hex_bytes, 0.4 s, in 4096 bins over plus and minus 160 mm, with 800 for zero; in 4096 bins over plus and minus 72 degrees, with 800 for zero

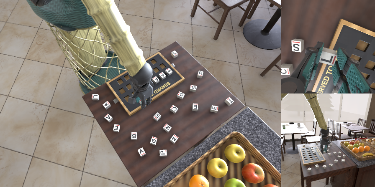R -25 813 385, 1 100 -1, -63 1 78, 29. Base. Camera 1768, -4 89 46, 100 4 0

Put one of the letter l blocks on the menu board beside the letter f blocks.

5C5B4B895807807858D10800800800
